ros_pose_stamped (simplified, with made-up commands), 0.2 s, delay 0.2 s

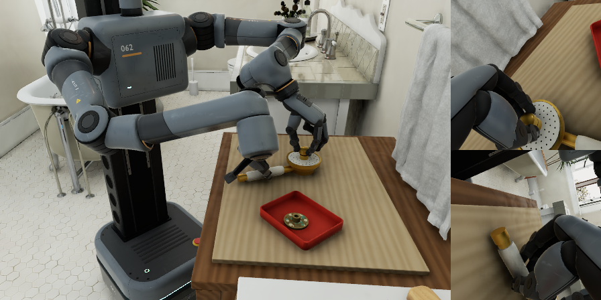R 552 52 33, 5 54 -84, -96 27 12, 15, tips 17 25 123, 25 59 125, 6 55 124, -14 43 56. L 598 150 78, 1 0 -100, -90 -44 -1, 16, tips 16 -28 123, 25 -59 125, 6 -63 124, -14 -43 56. Camera 1071 -497 490, -68 56 -47, 64 77 -1
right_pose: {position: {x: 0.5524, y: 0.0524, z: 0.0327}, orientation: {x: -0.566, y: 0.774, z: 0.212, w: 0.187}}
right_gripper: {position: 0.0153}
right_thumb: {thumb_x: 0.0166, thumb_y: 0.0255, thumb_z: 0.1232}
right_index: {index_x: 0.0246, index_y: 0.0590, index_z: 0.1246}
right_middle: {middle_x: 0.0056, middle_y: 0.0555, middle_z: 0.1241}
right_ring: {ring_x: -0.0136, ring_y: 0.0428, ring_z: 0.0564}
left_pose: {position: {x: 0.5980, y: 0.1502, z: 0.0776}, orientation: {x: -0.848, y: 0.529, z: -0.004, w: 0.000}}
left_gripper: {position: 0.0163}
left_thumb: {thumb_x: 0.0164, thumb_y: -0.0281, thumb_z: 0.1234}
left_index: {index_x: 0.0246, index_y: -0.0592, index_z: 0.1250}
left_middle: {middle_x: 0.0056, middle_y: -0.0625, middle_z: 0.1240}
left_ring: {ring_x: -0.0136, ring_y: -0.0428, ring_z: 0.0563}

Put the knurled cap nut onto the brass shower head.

right_pose: {position: {x: 0.5523, y: 0.0528, z: 0.0321}, orientation: {x: -0.567, y: 0.774, z: 0.212, w: 0.187}}
right_gripper: {position: 0.0005}
right_thumb: {thumb_x: 0.0200, thumb_y: 0.0542, thumb_z: 0.1132}
right_index: {index_x: 0.0236, index_y: 0.0444, index_z: 0.1190}
right_middle: {middle_x: 0.0056, middle_y: 0.0429, middle_z: 0.1175}
right_ring: {ring_x: -0.0135, ring_y: 0.0428, ring_z: 0.0563}
left_pose: {position: {x: 0.5941, y: 0.1498, z: 0.0762}, orientation: {x: -0.583, y: 0.812, z: -0.003, w: 0.000}}
left_gripper: {position: 0.0011}
left_thumb: {thumb_x: 0.0185, thumb_y: -0.0482, thumb_z: 0.1175}
left_index: {index_x: 0.0236, index_y: -0.0483, index_z: 0.1212}
left_middle: {middle_x: 0.0056, middle_y: -0.0536, middle_z: 0.1202}
left_ring: {ring_x: -0.0135, ring_y: -0.0429, ring_z: 0.0564}
